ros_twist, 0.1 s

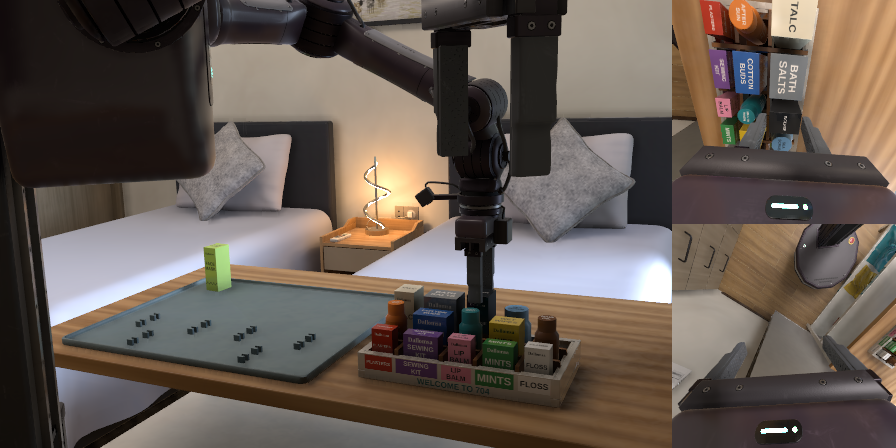R 290 -385 404, 0 0 -100, 0 100 0, 110. L 542 240 118, 0 0 -100, 63 78 0, 50. Base. Camera 105 -828 448, 19 96 -19, 98 -20 -4

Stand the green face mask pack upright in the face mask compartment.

right_twist: {linear: {x: 0.000, y: 0.000, z: 0.000}, angular: {x: 0.00, y: 0.00, z: 0.00}}
right_gripper: {position: 0.110}
left_twist: {linear: {x: -0.015, y: 0.017, z: 0.078}, angular: {x: 0.00, y: 0.00, z: 0.00}}
left_gripper: {position: 0.064}
cmd_vel: {linear: {x: 0.000, y: 0.000}, angular: {z: 0.00}}
